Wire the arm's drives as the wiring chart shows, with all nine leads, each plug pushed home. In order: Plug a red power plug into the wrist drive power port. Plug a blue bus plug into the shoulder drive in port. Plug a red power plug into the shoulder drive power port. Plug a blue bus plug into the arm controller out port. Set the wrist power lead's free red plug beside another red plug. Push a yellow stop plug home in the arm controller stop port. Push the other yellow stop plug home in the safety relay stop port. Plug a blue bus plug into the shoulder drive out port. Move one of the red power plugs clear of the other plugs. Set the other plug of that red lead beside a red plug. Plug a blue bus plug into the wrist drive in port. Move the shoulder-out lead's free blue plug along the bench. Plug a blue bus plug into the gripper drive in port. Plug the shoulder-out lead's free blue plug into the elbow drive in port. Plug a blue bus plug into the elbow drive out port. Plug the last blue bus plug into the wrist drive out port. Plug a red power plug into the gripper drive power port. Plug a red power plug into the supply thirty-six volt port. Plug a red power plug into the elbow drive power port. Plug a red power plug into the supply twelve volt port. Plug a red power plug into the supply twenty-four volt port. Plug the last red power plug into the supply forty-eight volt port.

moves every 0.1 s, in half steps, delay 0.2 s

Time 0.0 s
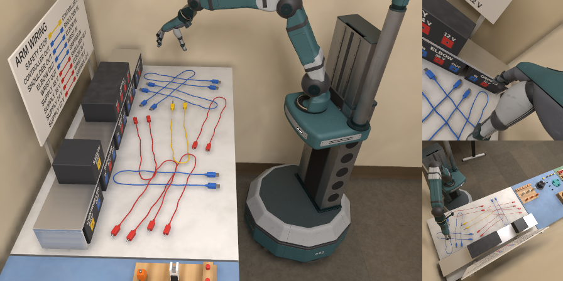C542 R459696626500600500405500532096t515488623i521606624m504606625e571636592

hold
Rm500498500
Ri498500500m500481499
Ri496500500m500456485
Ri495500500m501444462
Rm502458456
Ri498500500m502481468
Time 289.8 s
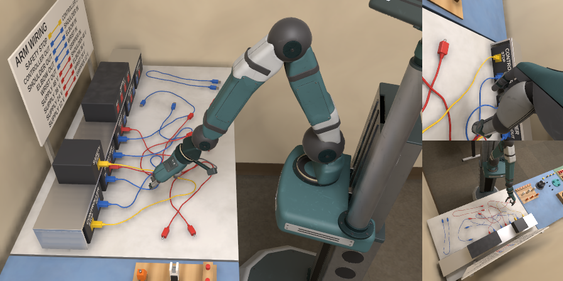C542 R464724455481589541414505449045t515505625i515588625m506543574e544599450

E406500
E379500
E365500
E366500
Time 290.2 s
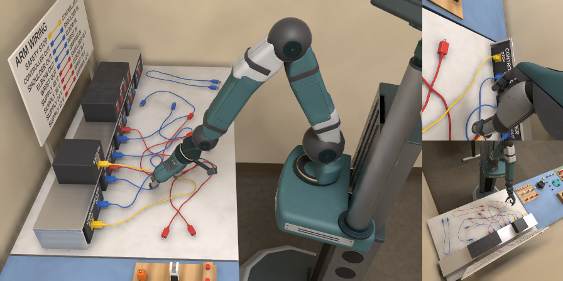C542 R464724455481589541414505449045t515505625i515588625m506543574e544599450

E383500
E412500
hold
hold
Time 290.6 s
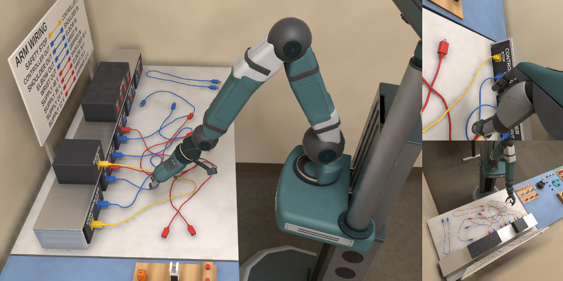C542 R464724455481589541414505449045t515505625i515588625m506543574e544599450

hold
hold
hold
hold
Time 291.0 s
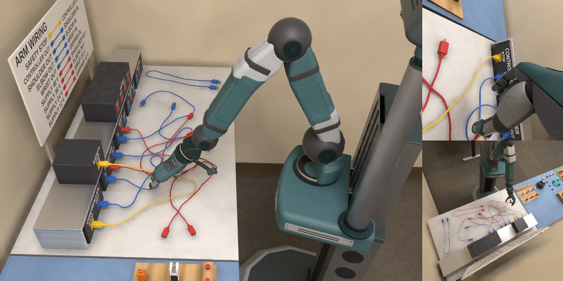C542 R464724455481589541414505449045t515505625i515588625m506543574e544599450

hold
R501502534496514501500
R500504570491528503500
R500506595487538506500
R500506608488542508500
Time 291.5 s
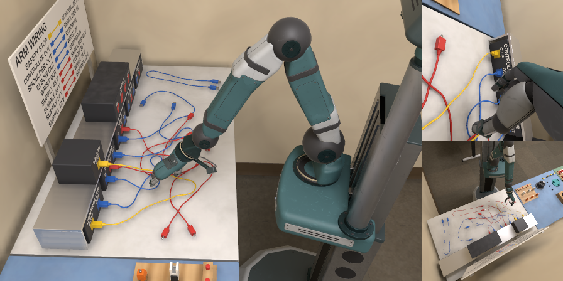C542 R464724459483590540411503455045t515505625i515588625m506543574e544599451

R501506616488544508500
R502506620488544508500
R503506621488544508500
R503504621489542510500
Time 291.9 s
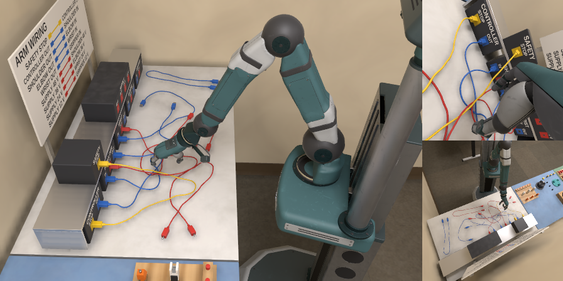C542 R464726481490593535401495484045t515505625i515588625m506543574e542601458

R505506621489542512500
R505506621489540512500
R504506619489538512500
R504506619490538514500
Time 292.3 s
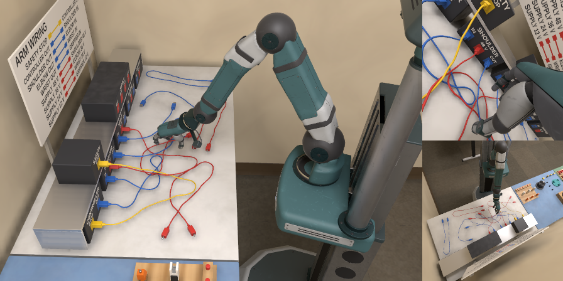C542 R464727505493596528402488515045t515505625i515588625m506543574e539604467

R507506620490536514500
R507506620492536513500
R506506618492534513500
R506506618492534515500
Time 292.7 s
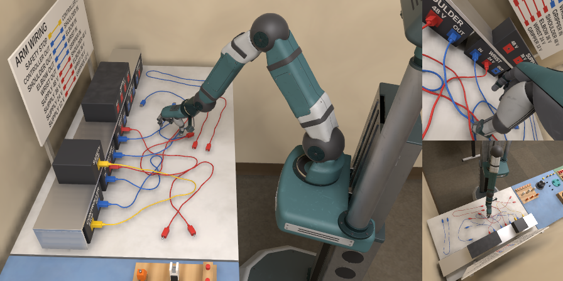C542 R464728529491597522411482542045t515505625i515588625m506543574e537609478

R506506618492532515500
R508506618492532515500
R507508616493530517500
R508508616493528517500
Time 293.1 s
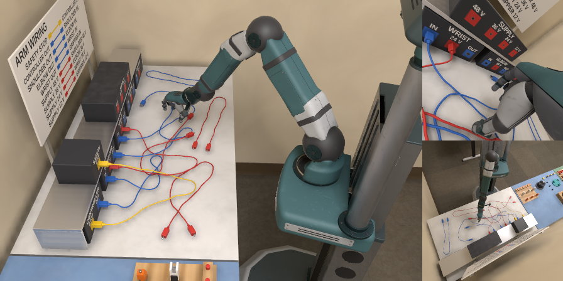C542 R464730553485597518426477563045t515505625i515588625m506543574e536615489

R506506616493528517500
R508506616495526516500
R507506609495524516500
R507506601495522516500
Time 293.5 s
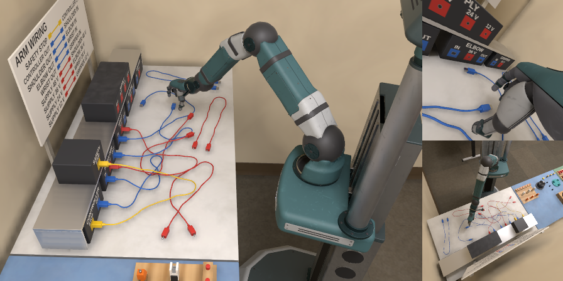C542 R464731577477596516444474579045t515505625i515588625m506543574e535624500

R506506587496520514500
R503504566498514511500
R503502539500508506500
hold
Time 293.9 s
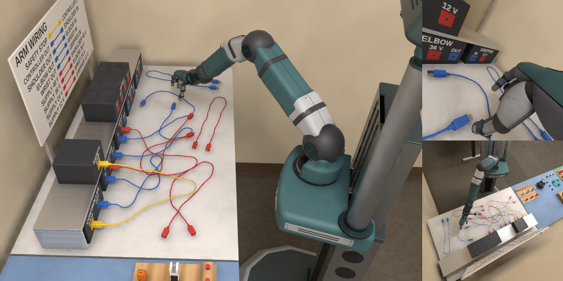C542 R465733596470594516460472587045t515505625i515588625m506543574e535635509

hold
hold
R495520510
R490542520
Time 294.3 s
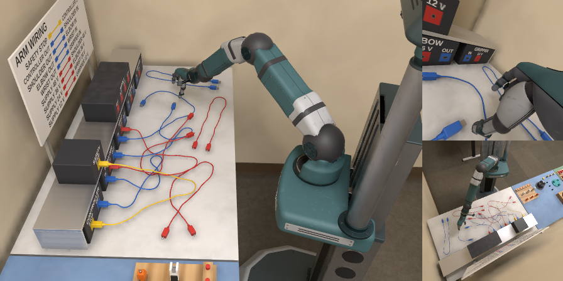C542 R465733599469594517462472588045t515505625i515588625m506543574e536638511

R491558518
R492554509501500502500
R477534506503498501500
R454514507503496501500
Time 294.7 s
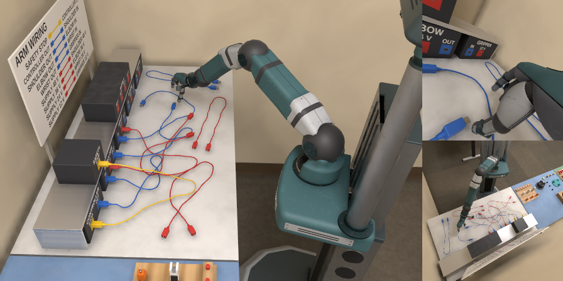C542 R463742603469594517462472588045t515505625i515588625m506543574e534645513

R442504505500494500500
R441502499500494500500
R442500492500492500500
R442498486500492500500
